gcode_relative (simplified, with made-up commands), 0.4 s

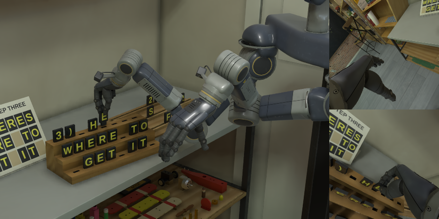R 523 -465 163, 3 -7 -100, 29 -95 8, 3, tips 15 37 124, 24 53 125, 6 56 125, -10 43 56, -22 41 51. L 505 114 261, 0 0 -100, -100 0 0, 96, tips 15 12 123, 21 -106 124, 4 -106 125, -13 -107 122, -28 -104 102. Base. Camera 1078 1219 843, -40 -85 -36, -91 42 2

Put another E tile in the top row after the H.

T1 G91 G1 X0.8 Y-0.4 Z-6.9 A0.1 B0.0 C-2.7 S0.0
